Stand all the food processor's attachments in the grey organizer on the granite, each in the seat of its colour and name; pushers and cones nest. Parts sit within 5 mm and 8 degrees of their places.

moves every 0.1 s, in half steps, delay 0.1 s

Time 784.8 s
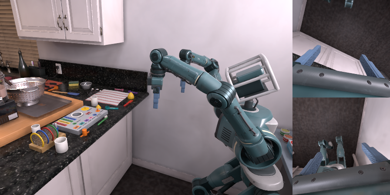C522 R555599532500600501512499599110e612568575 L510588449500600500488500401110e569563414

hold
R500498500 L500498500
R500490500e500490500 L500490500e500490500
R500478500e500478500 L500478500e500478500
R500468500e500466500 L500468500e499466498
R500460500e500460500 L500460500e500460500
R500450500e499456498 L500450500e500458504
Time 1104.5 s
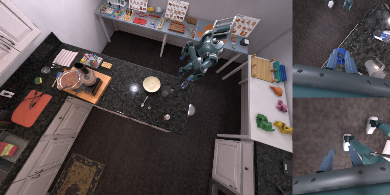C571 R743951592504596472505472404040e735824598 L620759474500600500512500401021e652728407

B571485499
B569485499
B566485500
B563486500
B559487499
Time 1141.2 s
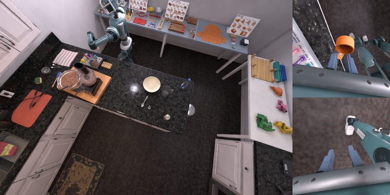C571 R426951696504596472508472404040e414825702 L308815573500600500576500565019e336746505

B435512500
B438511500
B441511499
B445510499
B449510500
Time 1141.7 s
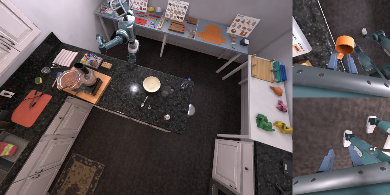C571 R459951684504596472508472404040e446825691 L340815561500600500576500565019e369746494

B454508500
B458507500
L498500501 B463507500
B469506500
B474505500
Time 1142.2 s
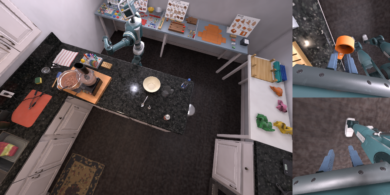C571 R484951676504596472508472404040e472825681 L365814553500600500576500565019e395746485

B480504500
B485503500
B491501500
hold
hold
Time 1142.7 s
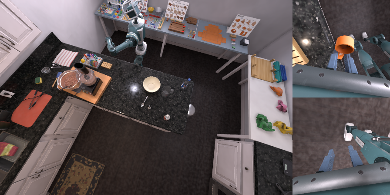C571 R492951673504596473508472404040e479825679 L373814550500600500576500565019e401746483

hold
hold
hold
hold
L497498499498496501500
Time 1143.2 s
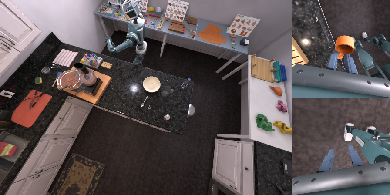C571 R491951673504596472508472404040e479825679 L372815550500600500576500565019e401746483

L489484494491478504500
L477468488482458508500
L462470483477446512500
L450480480476444515500
L443488474477444518500
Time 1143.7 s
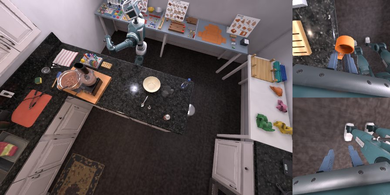C571 R491951673504596472508472404040e479825679 L368810548496599489556512582019e398743486

L439490474477442523500
L436494473478444525500e476486536
L432494473480444528500e475488539
L429496472480446530500e477494538
L429498472483448531500e477500538
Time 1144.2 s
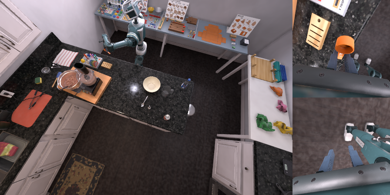C571 R491951673504596472508472404040e479824679 L350807540488592463498537593019e391740497

L431498471483450536500e479502537
L432498473483450538500
L432500473484450539500
L432500473485452541500
L433502475485456546500
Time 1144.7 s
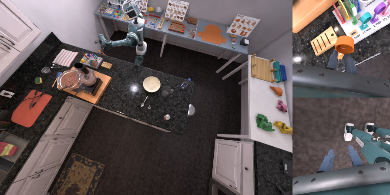C571 R491951673504596472508472404040e479824679 L334807533483581445450541576019e386741506

L438506477486458548500
L443510479488460549500
L449516478489462550500
L460528482490466548500
L474540489492472543500
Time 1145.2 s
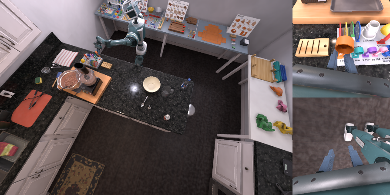C571 R491951673504596472508472404040e479824679 L318808527476564427412518544019e381747518

L487542495496484526500
L496534500
L500520500
L502508499500500500500
hold
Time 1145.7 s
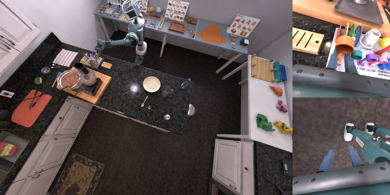C571 R491951673504596472508472404040e479824679 L314817525474556421405500532019e380755524

L500500500
hold
L506502498
L511504495
L508504494
L504504498
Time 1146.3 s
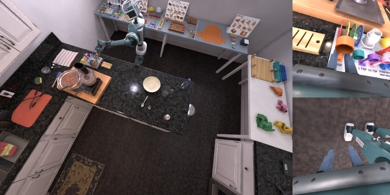C571 R491951673504596472508472404040e479824679 L316818524474556421405500532019e380755522

L500504500
L500504500
hold
hold
hold
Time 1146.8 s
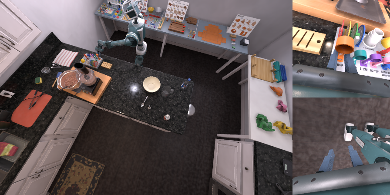C571 R491951673504596472508472404040e479824679 L316819524474556421405501531019e380755522

hold
L498500501
L499500503
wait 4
L499502498
hold
hold
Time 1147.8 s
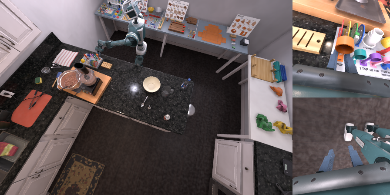C571 R491951673504596472508472404040e479824679 L316819524474556421405500531019e380756523

hold
L500502500
hold
L500504500
L500504500
L500506500
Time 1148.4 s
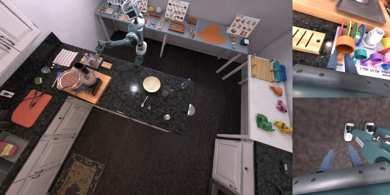C571 R491951673504596472508472404040e479824679 L316819524474556421405501531019e380756523

L500506500
L500508500
L500508500
L500506500
hold
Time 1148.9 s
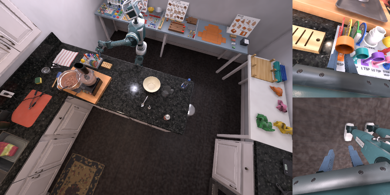C571 R491951673504596472508472404040e479824679 L315821524474556421405501531019e380757523

hold
hold
L500506500
L500514500
L501516502
L501514502
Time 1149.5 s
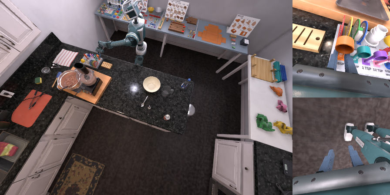C571 R491951673504596472508472404040e479824679 L315823524474556421405501531019e380758523

L500512500
L500510500
hold
hold
L500502500500500500510
